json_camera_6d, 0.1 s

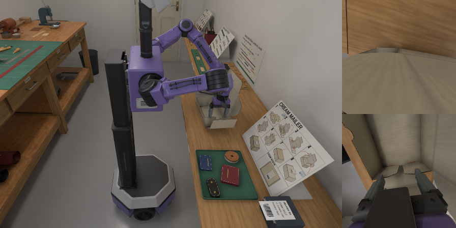R 285 8 1264, -6 80 59, 99 -3 14, 85. L 316 -131 1453, 10 79 60, 13 59 -80, 0. Base. Camera 841, 5 -80 -60
{"right": {"position": [0.285, 0.008, 1.264], "rotation": [-0.131, -0.596, 0.792, 0.989, -0.028, 0.143], "gripper": 0.085}, "left": {"position": [0.316, -0.131, 1.453], "rotation": [0.987, -0.154, 0.047, 0.130, 0.591, -0.796], "gripper": 0.000}, "base": [0.000, 0.000, 0.000]}

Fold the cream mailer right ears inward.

{"right": {"position": [0.292, 0.015, 1.271], "rotation": [-0.130, -0.593, 0.794, 0.990, -0.039, 0.133], "gripper": 0.085}, "left": {"position": [0.317, -0.127, 1.458], "rotation": [0.987, -0.151, 0.049, 0.130, 0.592, -0.795], "gripper": 0.000}, "base": [0.000, 0.000, 0.000]}
